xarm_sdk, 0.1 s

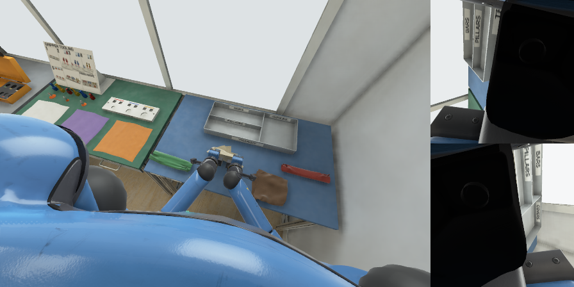R 488 15 120, 78 1 -62, 62 0 78, 3. L 488 129 121, 79 0 -62, -62 0 -79, 4. Base. Camera 95 20 897, 49 15 -86, 29 -96 0
right.set_servo_cartesian([488.4, 15.5, 119.6, 128.4, -0.2, 90.3])
right.set_gripper_position(27)
left.set_servo_cartesian([488.0, 128.9, 121.3, -128.2, -0.1, -89.8])
left.set_gripper_position(34)
base.move(0.0, 0.0, 0.0)

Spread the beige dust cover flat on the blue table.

right.set_servo_cartesian([507.3, 16.1, 141.4, 128.8, 0.1, 90.2])
right.set_gripper_position(55)
left.set_servo_cartesian([506.9, 129.5, 142.2, -129.2, -0.4, -89.8])
left.set_gripper_position(0)
